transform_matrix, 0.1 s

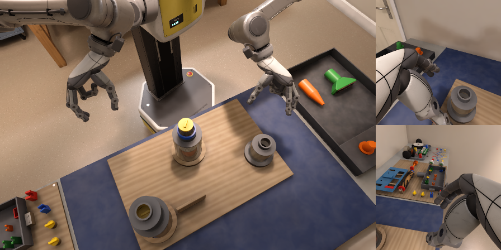R 391 -518 1116, 43 -19 -88, -41 -91 0, 58, tips 13 14 134, 25 88 136, 7 87 136, -11 43 71. L 652 -119 1005, 27 -44 -86, -85 -53 1, 101, tips 9 8 134, 25 -110 136, 7 -109 135, -11 -43 71. Camera 787 -549 1626, -36 29 -88, 67 74 -3
right matrix: 0.807 -0.406 0.429 0.391 -0.358 -0.914 -0.191 -0.518 0.469 0.000 -0.883 1.116; gripper: 0.058; thumb: 0.013 0.014 0.134; index: 0.025 0.088 0.136; middle: 0.007 0.087 0.136; ring: -0.011 0.043 0.071
left matrix: 0.455 -0.850 0.265 0.652 -0.729 -0.526 -0.437 -0.119 0.511 0.005 -0.860 1.005; gripper: 0.101; thumb: 0.009 0.008 0.134; index: 0.025 -0.110 0.136; middle: 0.007 -0.109 0.135; ring: -0.011 -0.043 0.071

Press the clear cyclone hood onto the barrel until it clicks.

right matrix: 0.795 -0.430 0.428 0.375 -0.376 -0.903 -0.208 -0.536 0.475 0.004 -0.880 1.119; gripper: 0.059; thumb: 0.013 0.013 0.134; middle: 0.007 0.088 0.136
left matrix: 0.450 -0.850 0.273 0.664 -0.728 -0.527 -0.438 -0.124 0.516 -0.001 -0.856 0.992; middle: 0.007 -0.110 0.135
